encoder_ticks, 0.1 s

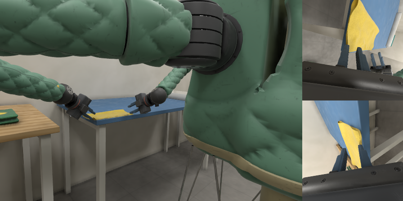R joints 98 33 -126 136 7 -80 30, 641 -36 841, 86 20 -47, -48 -1 -88, 29. L joints 89 67 -109 122 -75 21 -135, 676 195 830, 30 -75 -58, 0 -61 79, 19. Torso joints 581. Base. Camera -145 581 1040, 70 -70 -14, -70 -71 4
3165,2427,616,3599,2128,1138,2393,29,3055,2810,804,3433,1191,2286,507,19,581,0,0,2048

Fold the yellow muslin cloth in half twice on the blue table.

3215,2403,627,3596,2239,1164,2346,33,3048,2820,813,3431,1212,2294,482,26,582,0,0,2048
